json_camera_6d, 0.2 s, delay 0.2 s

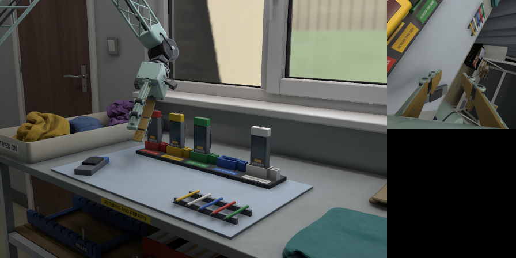R -187 1 1355, -22 84 -50, -12 -53 -84, 67. Base. Camera 439, 0 -98 -22
{"arm": {"position": [-0.187, 0.001, 1.355], "rotation": [0.968, 0.125, -0.216, -0.120, -0.527, -0.841], "gripper": 0.067}, "base": [0.000, 0.000, 0.000]}

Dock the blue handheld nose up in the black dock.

{"arm": {"position": [-0.246, 0.021, 1.357], "rotation": [0.787, 0.504, 0.355, 0.582, -0.416, -0.699], "gripper": 0.067}, "base": [0.000, 0.000, 0.000]}
